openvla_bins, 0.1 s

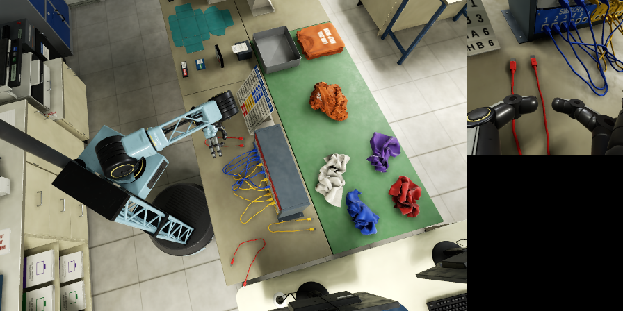R -62 -95 1754, 64 54 54, -28 82 -49, 21, tips 0 -23 158, 30 125 157, 0 21 160, -30 125 157. Camera 1659, -5 -37 -93

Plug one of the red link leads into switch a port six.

133 130 127 128 123 114 34 128 128 128 128 128 128 128 128 128 128 128 128
